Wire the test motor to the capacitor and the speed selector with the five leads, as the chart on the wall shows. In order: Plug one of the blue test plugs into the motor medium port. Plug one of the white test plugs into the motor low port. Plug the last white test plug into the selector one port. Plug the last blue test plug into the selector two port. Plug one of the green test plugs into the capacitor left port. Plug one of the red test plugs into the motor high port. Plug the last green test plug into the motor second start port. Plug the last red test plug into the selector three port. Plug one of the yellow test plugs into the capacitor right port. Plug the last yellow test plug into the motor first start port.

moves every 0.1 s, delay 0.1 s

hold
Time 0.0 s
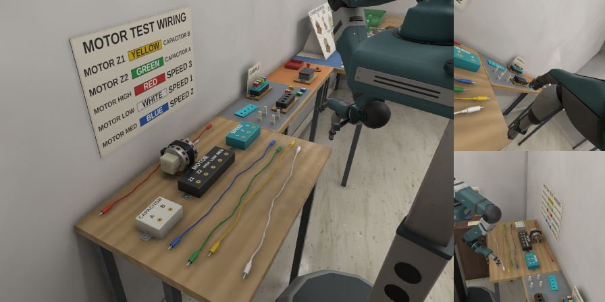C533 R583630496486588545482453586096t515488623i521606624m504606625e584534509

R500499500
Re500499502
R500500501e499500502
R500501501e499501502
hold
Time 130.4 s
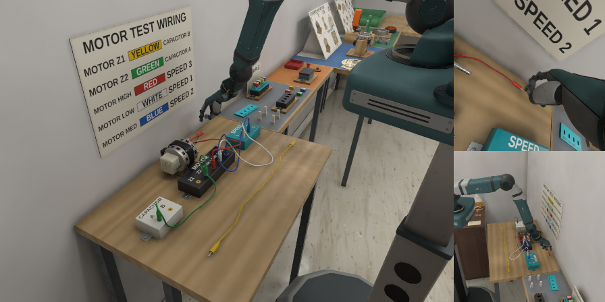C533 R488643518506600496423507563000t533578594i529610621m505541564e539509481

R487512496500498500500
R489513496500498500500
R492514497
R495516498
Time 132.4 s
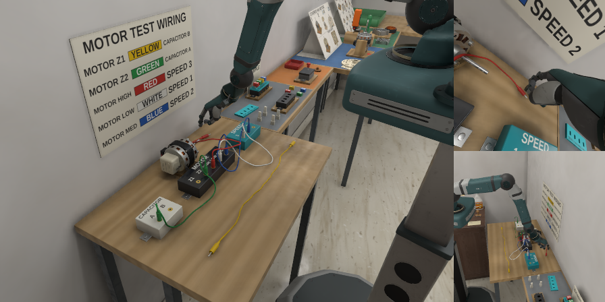C533 R488640512505600496421507560000t533578594i529610621m505541564e539502478

R500457500
R500473500
hold
hold
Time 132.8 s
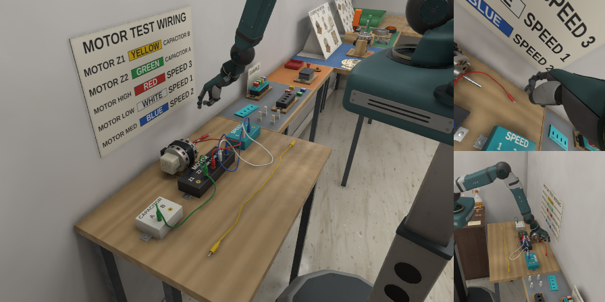C533 R488625512505600496420506560000t533578594i529610621m505541564e542492476

hold
R500500500500500500500
hold
Rt499499502i499500500
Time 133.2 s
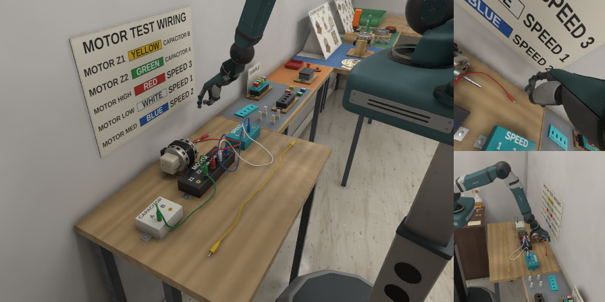C533 R488625512506600496420507560000t533578594i529610621m505541564e542492476

R500500500t499485515i496499501m500500502
Rt494456530i491497502m501501505
Rt489429529i489496503m501500506
Rt487431517m501502508
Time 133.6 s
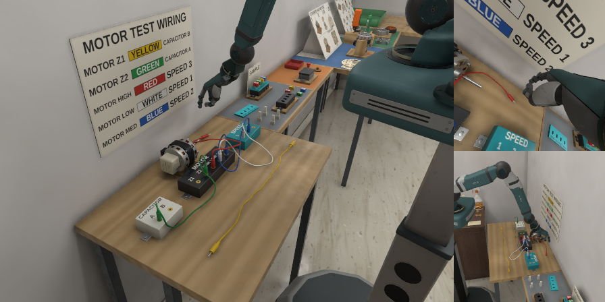C533 R488625512506600496420507560006t531554616i523609622m506541567e542492476

Rt487447501i495497501m500502506
Rt491471495
Ri498499500
Rm500501501
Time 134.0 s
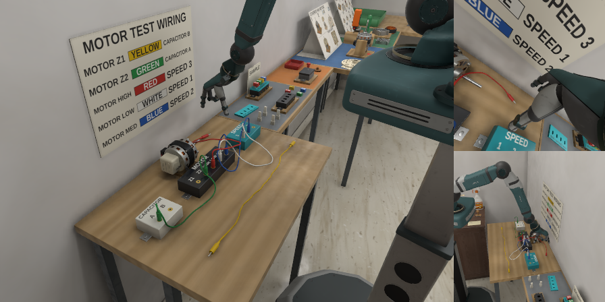C533 R488625512506600496420507560068t516491624i516605624m506543574e542492476

hold
hold
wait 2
R494519506502498500500t500514502i500486502
R487537511504496501500t500517500i500482497
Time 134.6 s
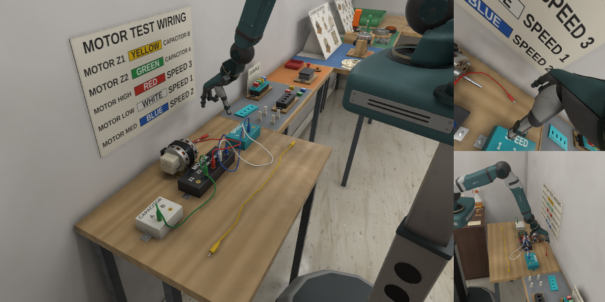C533 R488626512505600497420506560072t515488623i515605624m506544574e541495476

R485542513504496501500t500516498i500484496
R486538512504496501500t500512491i500487485
R489533510504497501500t501512484i501489486
R491528508503497501500t501510486i501490489
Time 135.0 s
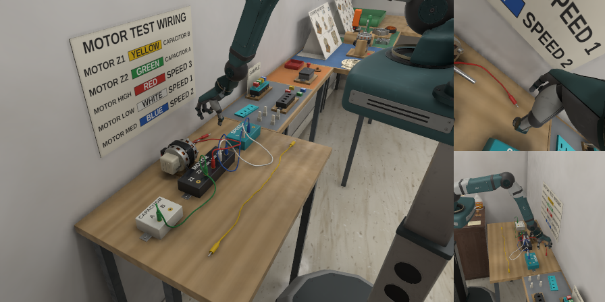C533 R482643517505600502417503555039t515508619i515582616m506544574e537513479

R492523507503498501500t501511490i501490495
R493518505503498501500t501511496i501491499
R497509503t501510499i501489500
R499502501t501510500i501495500
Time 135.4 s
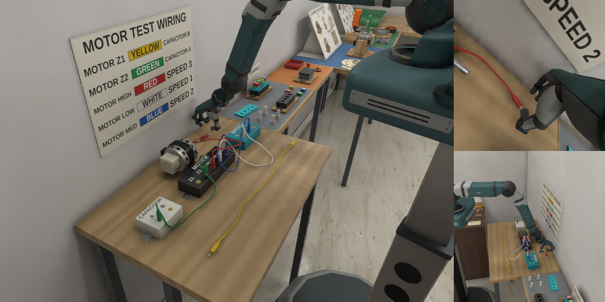C533 R479651520504600506415501553022t516520607i517571608m506544574e536521480

R500500500i501495500
Rt500502500i500499500
Rt500497499i501494498m500500499
Rt500498500i500499500m500499500
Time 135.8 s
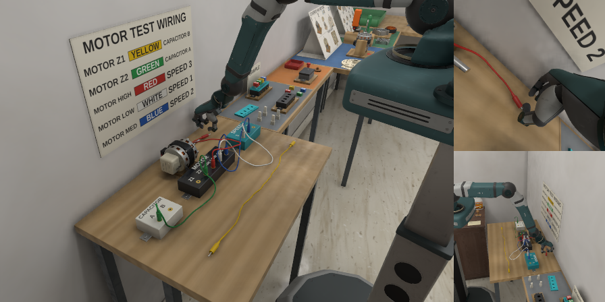C533 R478652520504600506415500552010t517529607i518564608m506544574e536522480

Rt500501499i500496499m500500499
Rt501509497i501494497m500500497
Rt500502499i500500499m500501500
Rt500501501i499503501m500500501
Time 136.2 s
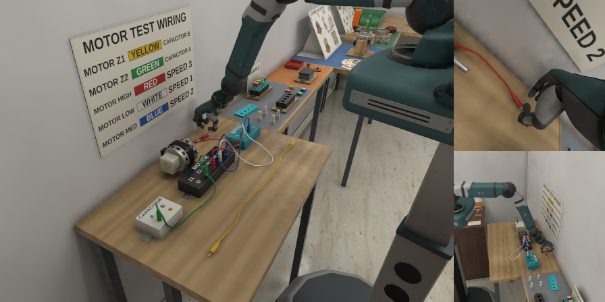C533 R478652520504600506415500552004t518532605i519559606m506543572e536522480

Ri499505502
Rt500499501
hold
R499506499
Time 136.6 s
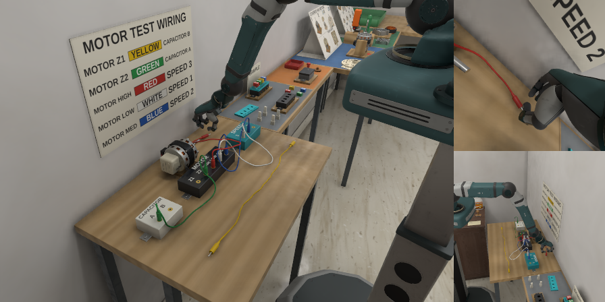C533 R478652520504600506415500552008t517531607i518563608m506543574e536522480

R498517497500500500500
R498522497
R499519498
R499512499
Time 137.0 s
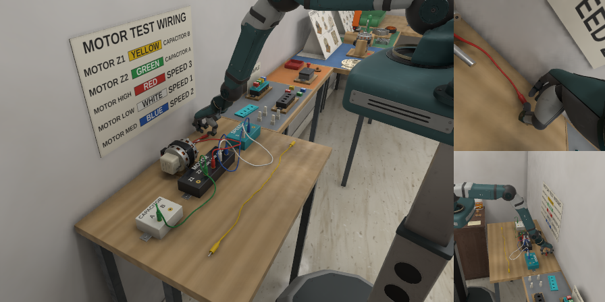C533 R478659519504600506415500552008t517530606i518563608m506543574e536529479

R500505499
hold
R500501500500500500500
hold
Rt500505500i500496501
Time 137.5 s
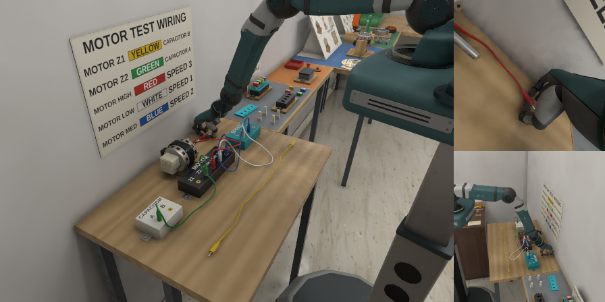C533 R477661519503600506415500552008t517530606i518563607m506543574e536531479

hold
Ri500496501
Ri500495500
Rt500498500i500499500
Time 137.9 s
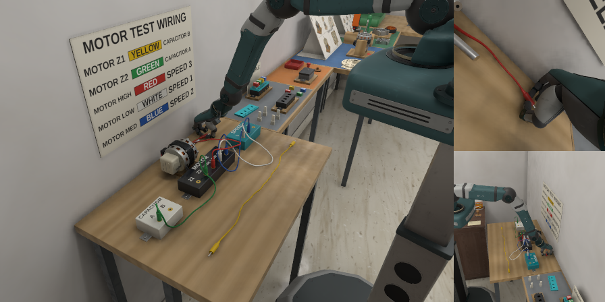C533 R477661519503600506415500552002t517534607i518560608m506543574e536530479

Rt500500499i500498499m500500498
Rm500500497
Rt501503498i501498499m500500497
Rt501502499m500500497
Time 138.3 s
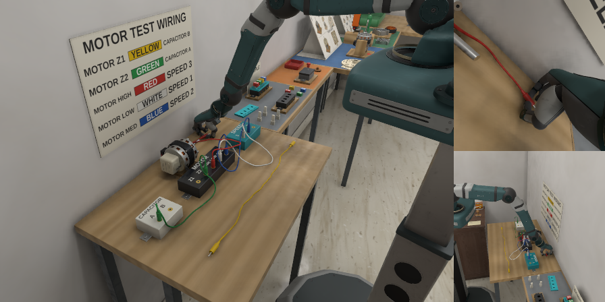C533 R477661519503600506415500552002t517534606i518559607m506543572e536531479

Ri500498500m500500497
Rm500500497
Rm500500497
Rt500502499i500498500
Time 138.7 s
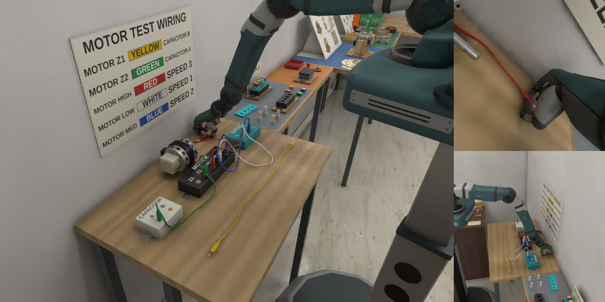C533 R477661519503600506415500552002t518534606i518558607m506544568e536531479

R501501499502497499500
R502501499506491498500m500501499
R502501498510487497500
R502500498511486497500
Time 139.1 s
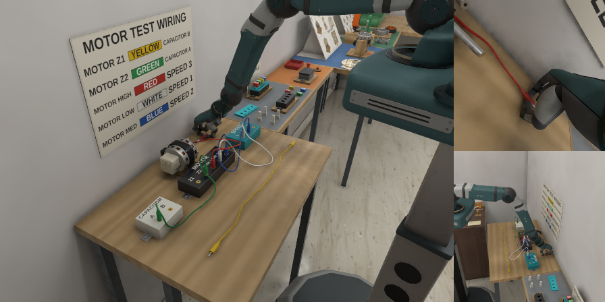C533 R478661519504599512411498545002t518534606i518558607m506544566e535530479

R503500498510487496500
R502500498510487496500
R502501498511487496500
R503501498511487497500
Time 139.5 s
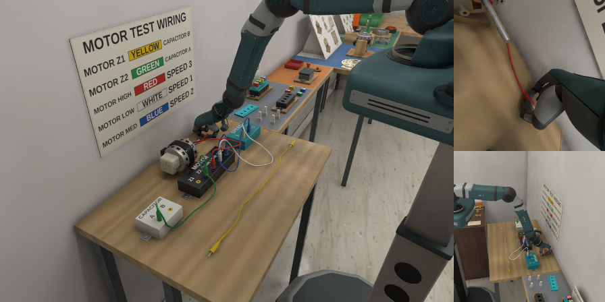C533 R479660519505596529403497526002t518534606i518558607m506544566e535530478

R503501498511487497500
R503501498512487496500
R503501499509490497500
hold
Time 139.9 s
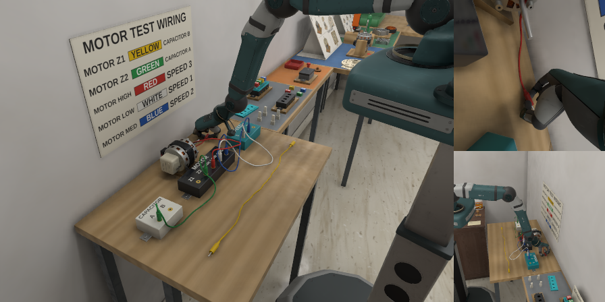C533 R479660519503589545400499507002t518534606i518558607m506544566e534530477

R501501500501499499500
hold
hold
Rt500501500
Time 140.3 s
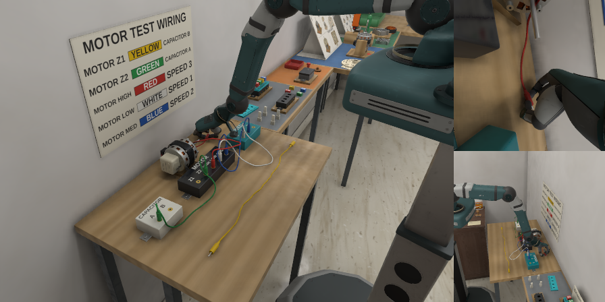C533 R479660519502588547400500505002t518534606i518558607m506544566e534530477

Rt500501500i500499500
Rt500498501i500502500
Rt500495500i499505500
Rt499490500i499511500m500500502
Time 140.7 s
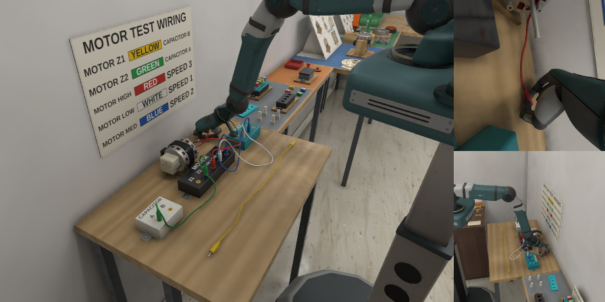C533 R480660519502588547400500505004t518533606i518560607m506544566e534530477

Rt499490501i498512500m500499505
Rt499490502i498511501m500500506
Rt500497500m500499505
Ri499504501m500500504
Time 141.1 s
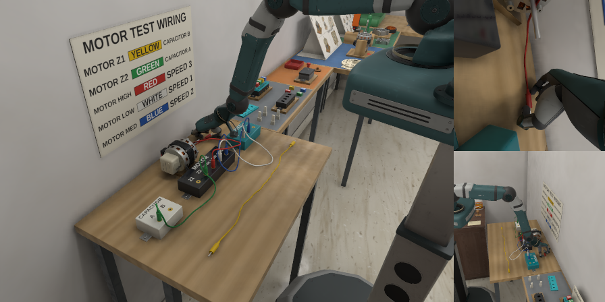C533 R480660519502588547400500505021t516522607i517572607m506544572e534530477

Rt500501499i500500499
Rt500503499i500497499m500500499
Rm500500497
Ri500497500
Rm500500497
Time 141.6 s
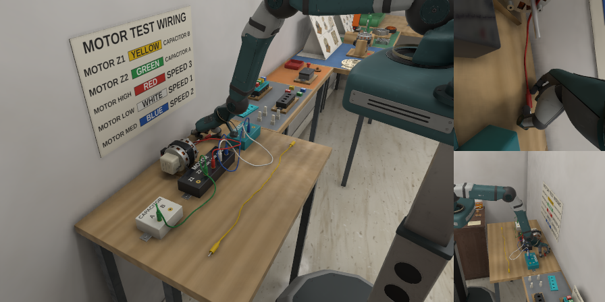C533 R480660519502588547400500505017t517525606i517570606m506544572e534530477

Rt500501500m500500497
Rt500501500i500499500m500500497
Rt500501500i500498500m500500497
Rt500501500
Rt500498501i500500501m500500506
hold
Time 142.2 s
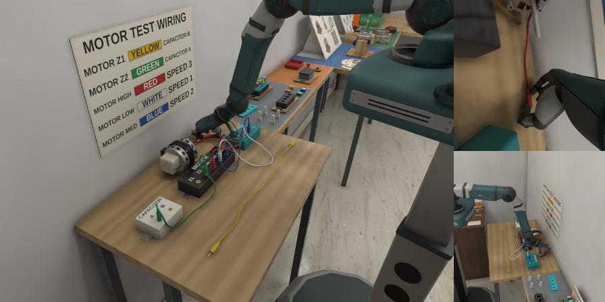C533 R480660519502588547400500505014t517527605i517568606m507544567e534530477

Ri499502502
hold
R500496500t501505500i500496501
R500489501t501505500m500500501
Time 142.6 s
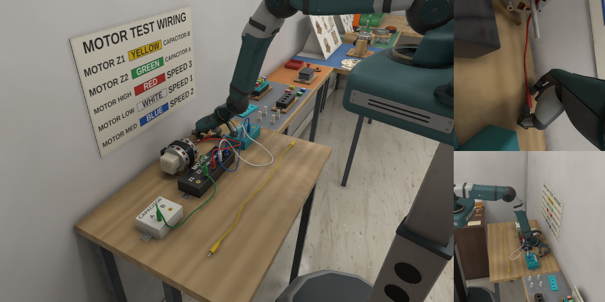C533 R480659519502588547400500505016t517525606i517568608m506544574e534529477

R500483502
R501481503t500499500i500499499
R500485504t500500499i501497498m500500498
R500493503t499498500i500499500m499500500
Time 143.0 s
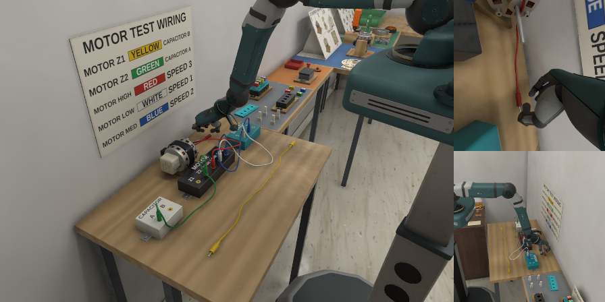C533 R480652520503588547400500505010t517528606i518564607m507543574e535523478

Rt500501499i501497499m500500498
Rt500502501i499500501m500500501
Rt500502500i500499500m501500500
R499503499496503501500t501500500m500500501
R498508496490509502500t500501500i500501500
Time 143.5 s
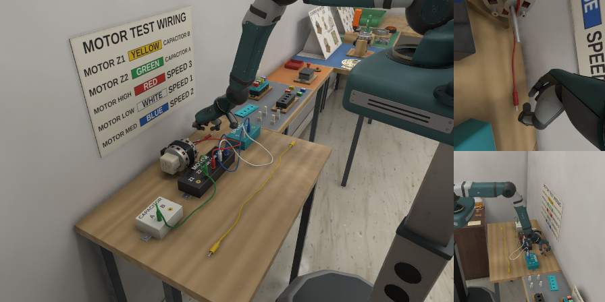C533 R480652520503588547400500506008t517530606i518563608m507543573e535523478

R498513495488512502500
R498515496490510502500
R498514497494506501500
R499511498497503500500
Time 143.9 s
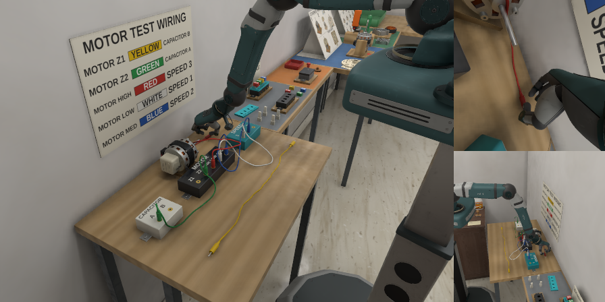C533 R479658518506595532402500521008t517531606i518564608m506543574e534527478

R500508499
hold
R501501500500500500500
hold
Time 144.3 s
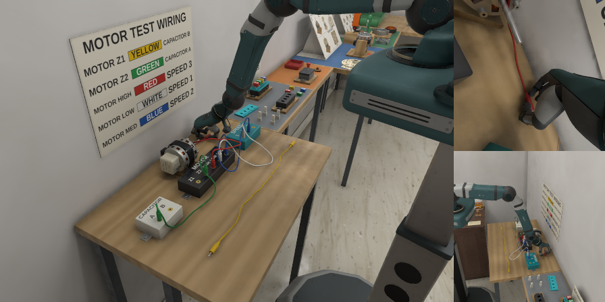C533 R479660517507595530402500522008t517531606i518564607m506543574e534529477

Ri500500501
Rt500505500i500496501
hold
Ri500495500
Ri500495500
